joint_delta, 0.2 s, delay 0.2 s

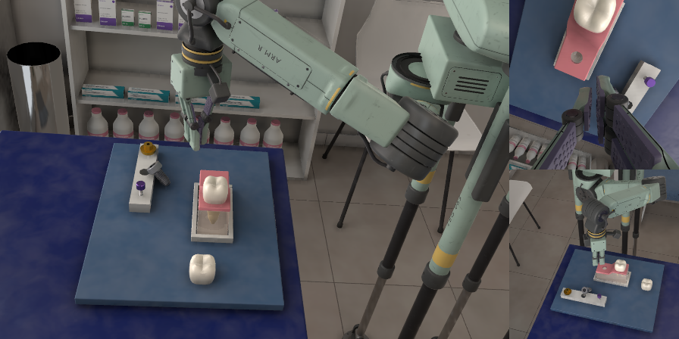R joints -81 112 68 97 64 107 -146, 631 208 159, 1 0 -100, 85 53 0, 5. Torso joints 576. Camera 524 1002 725, 0 -79 -62, -99 -9 11

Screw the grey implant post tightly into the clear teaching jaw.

R597484519420538550967537
